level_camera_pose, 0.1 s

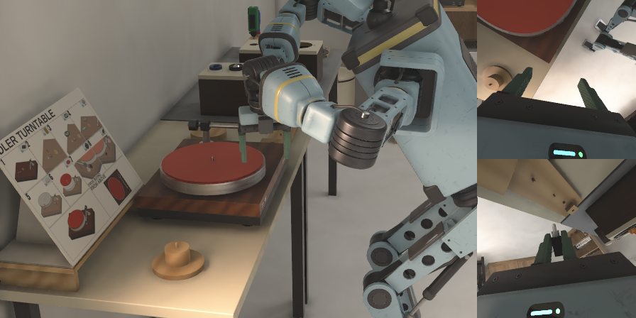R 124 729 2145, 27 75 60, -67 -30 68, 19. L 34 654 1574, 0 99 10, 100 -1 8, 90. Base. Camera 856, -2 39 92, 100 5 0
R531682786527575560433470568019 L508664643500599510600499508090 B500500500

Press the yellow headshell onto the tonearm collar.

R531681780524581553443468576001
